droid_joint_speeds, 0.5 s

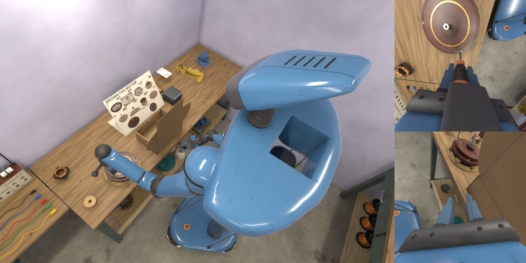R joints 4 -29 111 55 -55 66, 369 -89 128, 56 63 -55, 81 -26 52, 30. L joints 11 22 90 0 -110 -103, 560 305 209, 3 0 -100, -100 4 -3, 30. Torso joints 824. Base. Camera -8 502 1380, 25 -51 -83, -80 -58 11

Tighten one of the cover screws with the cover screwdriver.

[0.00, 0.00, 0.00, 0.00, 0.00, 0.00, 0.68, 0.00, 0.00, 0.00, -0.01, -0.01, 2.17, 1.00, 0.000, 0.000, 0.000, 0.000]
